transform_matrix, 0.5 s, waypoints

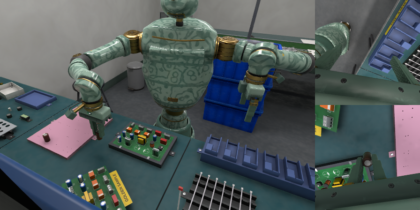R 573 -231 88, 0 -1 -100, -23 -97 1, 21. L 405 311 171, -1 0 -100, 100 1 -1, 110. Base. Camera 1070 102 574, -82 -17 -54, -21 98 2
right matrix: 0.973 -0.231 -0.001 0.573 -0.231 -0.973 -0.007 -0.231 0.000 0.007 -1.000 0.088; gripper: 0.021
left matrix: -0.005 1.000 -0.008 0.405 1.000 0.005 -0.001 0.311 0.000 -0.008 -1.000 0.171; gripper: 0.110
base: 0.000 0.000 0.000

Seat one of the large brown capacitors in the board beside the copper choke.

right matrix: 0.973 -0.231 -0.006 0.559 -0.231 -0.973 0.001 -0.096 -0.006 0.000 -1.000 0.075; gripper: 0.015
left matrix: -0.005 1.000 -0.008 0.405 1.000 0.005 -0.001 0.311 -0.001 -0.008 -1.000 0.171
